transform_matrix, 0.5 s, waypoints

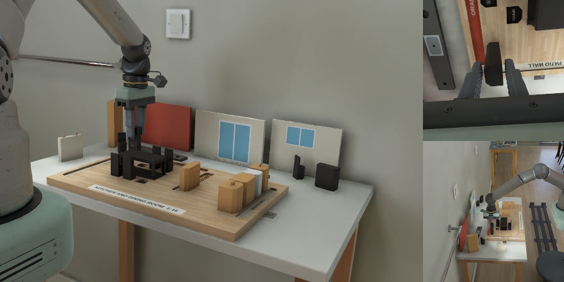R 616 211 94, -1 0 -100, -100 0 1, 30. Base. Camera -236 -490 360, 85 46 -25, 49 -87 5
matrix: -0.002 -1.000 -0.005 0.616 -1.000 0.002 0.003 0.211 -0.003 0.005 -1.000 0.094; gripper: 0.030
base: 0.000 0.000 0.000

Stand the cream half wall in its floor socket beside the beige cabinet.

matrix: -0.020 -1.000 -0.001 0.608 -1.000 0.020 0.002 0.229 -0.002 0.001 -1.000 0.158
